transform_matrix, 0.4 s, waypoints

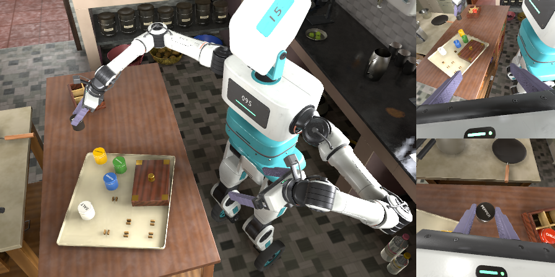R 588 -532 147, 53 -31 -79, -50 -86 0, 49. L 340 235 337, 2 -76 -65, -100 -3 0, 128. Base. Camera 819 601 1164, -44 -52 -74, -79 62 3
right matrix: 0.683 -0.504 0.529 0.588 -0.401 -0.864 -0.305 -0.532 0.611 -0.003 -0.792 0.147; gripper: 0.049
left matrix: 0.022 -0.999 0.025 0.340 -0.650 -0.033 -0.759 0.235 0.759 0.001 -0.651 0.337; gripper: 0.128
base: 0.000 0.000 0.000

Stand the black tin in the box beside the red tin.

right matrix: 0.588 -0.671 0.452 0.528 -0.528 -0.741 -0.414 -0.663 0.613 0.004 -0.790 0.147; gripper: 0.044
left matrix: 0.022 -0.999 0.025 0.340 -0.651 -0.033 -0.758 0.234 0.759 0.000 -0.651 0.337
